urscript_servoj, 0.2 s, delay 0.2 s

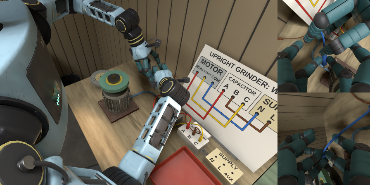R joints 23 1 -38 91 59 -58 132, 466 163 984, 16 90 -41, -5 -41 -91, 30, tips 19 -23 131, 19 23 131, -19 9 128, -19 -8 128. L joints 69 70 -80 129 71 -62 107, 443 175 997, 33 -31 -89, -68 -73 -1, 87, tips 19 56 131, 19 -48 134, -19 -10 134, -19 13 136. Torso joints 763. Base. Camera 216 -342 1453, 22 66 -72, 95 -33 -2
servoj([0.3961, 0.0116, -0.6579, 1.5850, 1.0261, -1.0064, 2.3115]) # right
rq_move(187) # right
set_thumb([0.019, -0.023, 0.131]) # right
set_index([0.019, 0.023, 0.131]) # right
set_middle([-0.019, 0.009, 0.128]) # right
set_ring([-0.019, -0.008, 0.128]) # right
servoj([1.2108, 1.2243, -1.3887, 2.2483, 1.2336, -1.0735, 1.8726]) # left
rq_move(55) # left
set_thumb([0.019, 0.056, 0.131]) # left
set_index([0.019, -0.048, 0.134]) # left
set_middle([-0.019, -0.010, 0.134]) # left
set_ring([-0.019, 0.013, 0.136]) # left
set_torso([0.763])
set_base([0.000, 0.000, 0.0000])

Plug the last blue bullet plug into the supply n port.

rq_move(188) # right
set_middle([-0.019, -0.005, 0.120]) # right
set_ring([-0.019, 0.006, 0.120]) # right
servoj([1.2231, 1.2431, -1.3755, 2.2672, 1.2568, -1.0875, 1.8687]) # left
rq_move(103) # left
set_thumb([0.019, 0.038, 0.131]) # left
set_index([0.019, -0.040, 0.131]) # left
set_middle([-0.019, -0.004, 0.131]) # left
set_ring([-0.019, 0.000, 0.131]) # left
set_base([0.000, 0.000, -0.0003])
